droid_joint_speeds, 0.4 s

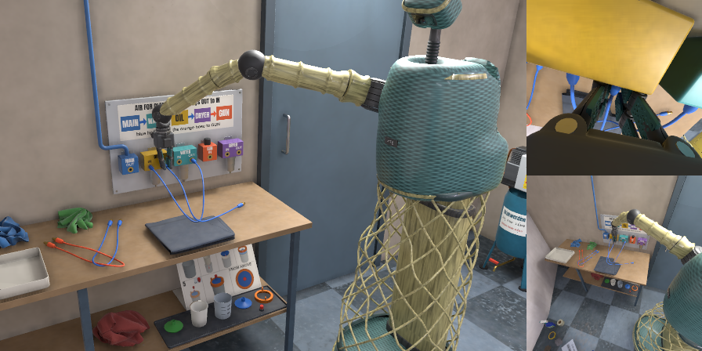R joints 108 26 -35 56 32 -59 37, 773 -782 1010, -1 5 -100, -100 2 2, 16. Torso joints 824. Base. Camera 1498 1189 1774, -50 -79 -36, -85 52 3

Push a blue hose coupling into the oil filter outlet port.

[0.10, -0.05, -0.03, 0.12, -0.01, 0.03, 0.00, 0.47, 0.001, 0.000, 0.000, 0.000]
